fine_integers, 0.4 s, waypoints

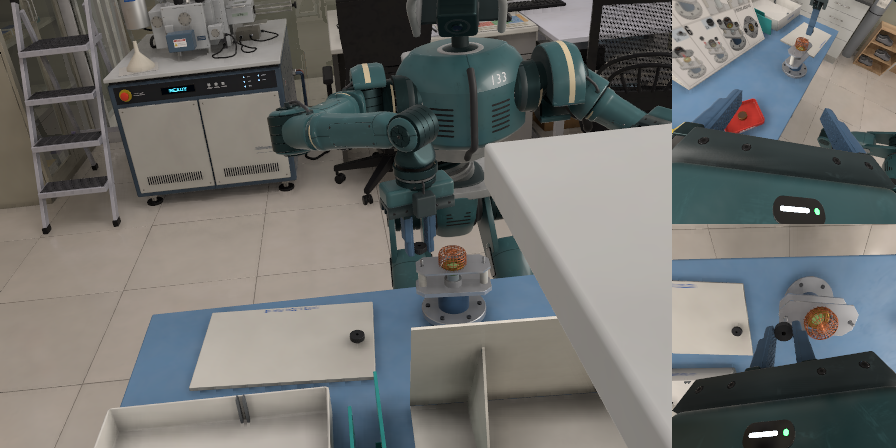R 537 -184 143, -1 0 -100, -19 98 1, 24. L 463 206 205, 32 -83 -46, -94 -34 -4, 110. Camera 1476 -317 719, -88 0 -48, 6 99 -10
53712,-18421,14317,2914,-31203,-83,2364,46346,20639,20505,18605,-13320,11581,11000

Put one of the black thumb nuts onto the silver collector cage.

53567,-17932,13998,3839,-31165,-192,1994,46321,20608,20517,18604,-13324,11587,11000
